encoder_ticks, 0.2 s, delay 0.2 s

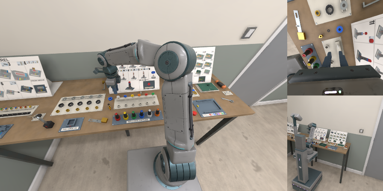R joints 2 26 47 92 -21 70 -33, 488 271 121, 1 0 -100, 99 -14 1, 24. Torso joints 401. Base. Head -7 46. Camera 4 141 563, 69 -8 -72, -11 -99 0
2072,2349,2585,3099,1814,2842,1675,24,401,0,0,2048,1973,2575

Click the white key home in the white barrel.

2063,2404,2572,3127,1762,2774,1612,24,401,0,0,2048,1974,2575
